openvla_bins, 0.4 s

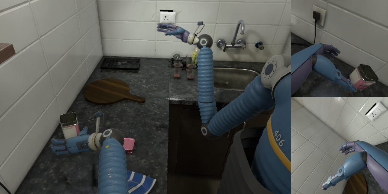R 95 -366 1194, -96 -2 -28, -22 -57 79, 116, tips 15 -27 139, 23 111 142, 6 111 142, -11 111 137. L -313 160 921, -51 -7 85, 82 -33 47, 116, tips 15 27 139, 23 -111 142, 6 -111 142, -11 -112 137. Camera 778, 0 -82 -57

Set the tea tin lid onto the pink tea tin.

105 126 102 133 116 119 255 128 128 128 128 128 128 128 128 128 128 128 128 128 128 128 128 128 128 255 128 128 128 128 128 128 128 128 128 128 128 128
